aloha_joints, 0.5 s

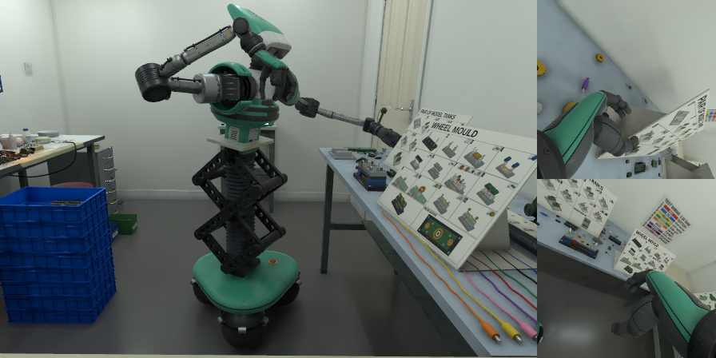R joints 100 111 -53 133 110 -81 13, 331 -344 1125, 1 0 -100, 97 26 1, 68, tips 15 5 124, 23 88 125, 6 88 125, -10 40 66, -21 39 59. L joints 18 70 -17 74 150 -36 27, 589 450 919, 49 -87 0, -76 -43 49, 45, tips 15 -17 124, 24 -77 126, 6 -77 125, -10 -40 66, -22 -39 59. Torso joints 224. Base. Camera 860 -1349 1164, -46 85 -26, 87 49 2
[0.307, 1.213, -0.300, 1.292, 2.619, -0.621, 0.466, 0.47, 0.015, -0.017, 0.124, 0.024, -0.077, 0.126, 0.006, -0.077, 0.125, -0.010, -0.040, 0.066, -0.022, -0.039, 0.059, 1.739, 1.934, -0.919, 2.323, 1.912, -1.409, 0.219, 0.71, 0.015, 0.005, 0.124, 0.023, 0.088, 0.125, 0.006, 0.088, 0.125, -0.010, 0.040, 0.066, -0.021, 0.039, 0.059, 0.224, 0.000, 0.000, 0.000]

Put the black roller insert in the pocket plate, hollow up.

[0.328, 1.152, -0.286, 1.377, 2.437, -0.541, 0.609, 0.47, 0.015, -0.017, 0.124, 0.024, -0.077, 0.126, 0.006, -0.077, 0.125, -0.010, -0.041, 0.065, -0.021, -0.039, 0.059, 1.740, 1.933, -0.919, 2.322, 1.913, -1.410, 0.219, 0.71, 0.015, 0.005, 0.124, 0.023, 0.088, 0.125, 0.006, 0.088, 0.125, -0.010, 0.040, 0.066, -0.021, 0.039, 0.059, 0.224, 0.000, 0.000, 0.000]
